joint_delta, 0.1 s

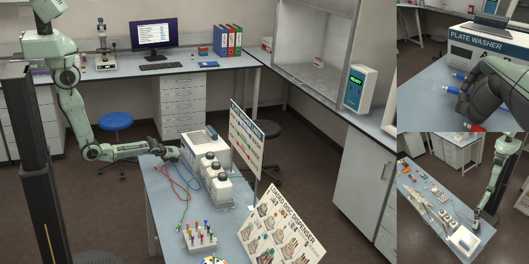R joints -11 3 82 27 -42 0, 589 209 17, 2 45 -89, 99 10 7, 0, tips 23 45 128, 25 65 131, 8 53 80, -14 49 72. Torso joints 825. Base. Camera 175 -1668 1208, 27 85 -46, 95 -30 1

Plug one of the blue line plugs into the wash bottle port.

R504470612439424539500t501508496i502492495m500500497r500501497 B500500500
